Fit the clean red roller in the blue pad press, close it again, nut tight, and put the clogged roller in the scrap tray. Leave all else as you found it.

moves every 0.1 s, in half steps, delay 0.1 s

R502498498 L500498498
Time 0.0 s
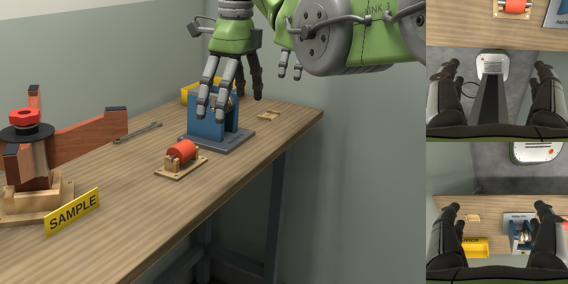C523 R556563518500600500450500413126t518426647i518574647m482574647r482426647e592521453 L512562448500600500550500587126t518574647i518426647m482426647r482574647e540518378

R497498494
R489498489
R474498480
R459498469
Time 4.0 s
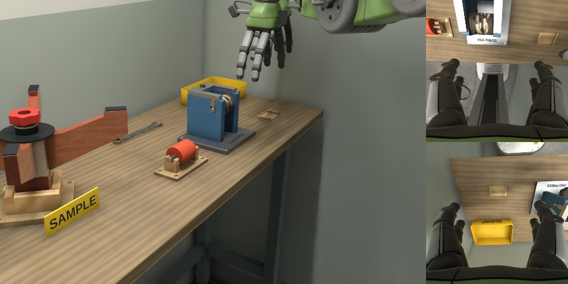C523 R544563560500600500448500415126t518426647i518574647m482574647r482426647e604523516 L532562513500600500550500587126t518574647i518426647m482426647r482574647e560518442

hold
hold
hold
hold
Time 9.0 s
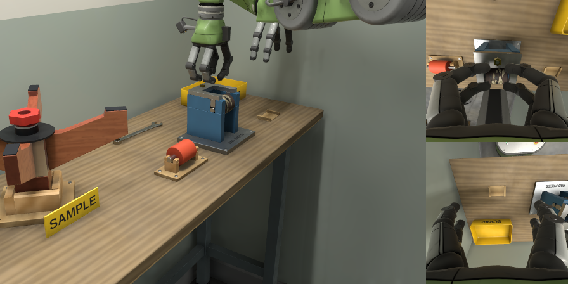C523 R544563560500600500448500415126t518426647i518574647m482574647r482426647e604523517 L502575520501600500550500586021t518519630i518481630m482481630r482519630e545519456

L502518498
L502508498
hold
hold
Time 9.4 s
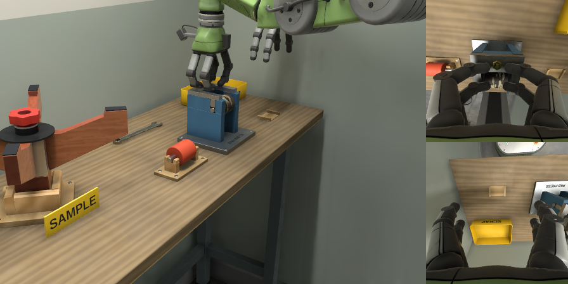C523 R544563560500600500448500415126t518426647i518574647m482574647r482426647e604523517 L503578520500600500550500586021t518519630i518481630m482481630r482519630e545520456

Lt500498500i500503500m500503500r500497500
Lt500495500i500505500m500505500r500495500
hold
Lt500496500i500505500m500505500r500495500
Lt500497500i500505500m500505500r500495500
Lt500497500i500505500m500505500r500495500
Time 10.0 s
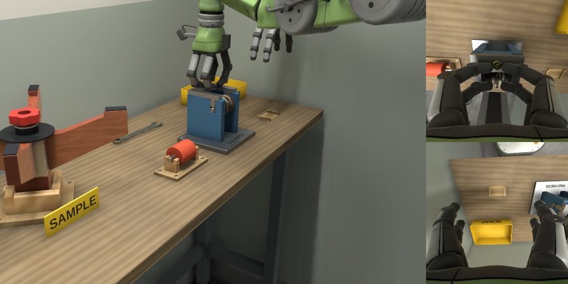C523 R544563560500600500448500415126t518426647i518574647m482574647r482426647e604523517 L502578520500600500550500586011t518514630i518487631m482487630r482513630e545520456

Lt500497500i500499500m500505500r500495500
Lt500502500i500499500m500505500r500495500
Lm500505500r500495500
Lt500496498i500507497m500505497r500495497
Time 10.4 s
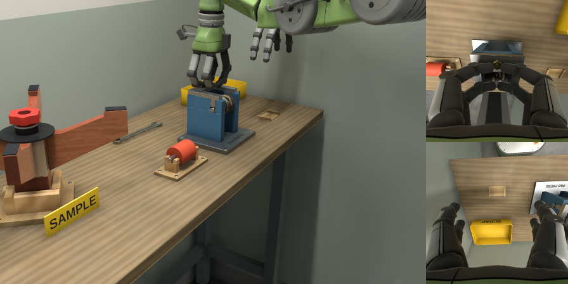C523 R544563560500600500448500415126t518426647i518574647m482574647r482426647e604523517 L503578520500600500550500586010t518513631i518487631m482493631r482507631e545520456

L500500498500498500500t500495498
L502498498500496502500t500495498i500507497
L502498498500496502500
L502500498500494500500
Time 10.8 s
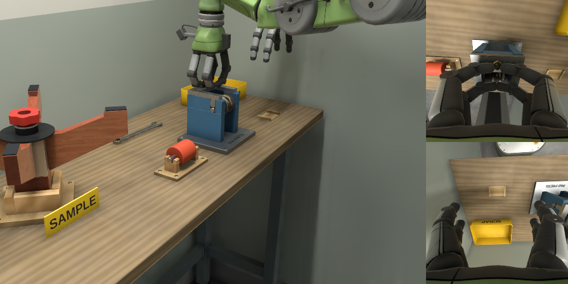C523 R544563560500600500448500415126t518426647i518574647m482574647r482426647e604523517 L502578520500600500549500587007t518512630i518488631m482494630r482506630e545521456

L502500498500490500500t500495498i500507497m500504498r500496498
L502500500500486500500i500508496m500505497r500495497
L502500500500482500500
L502500502500476500500t500494497i500510495m500507496r500493496
